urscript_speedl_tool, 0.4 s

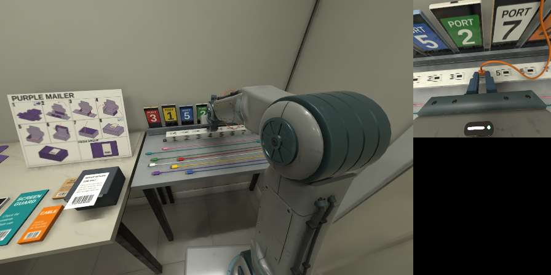R 18 394 596, -11 76 64, 99 1 16, 14. Head -2 38. Camera 464, 0 61 79, 100 0 0

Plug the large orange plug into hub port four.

speedl(in_tool([-0.011, -0.001, 0.021, -0.01, -0.03, -0.01]), a=5)
rq_move(255)
set_head([0.00, 0.00])
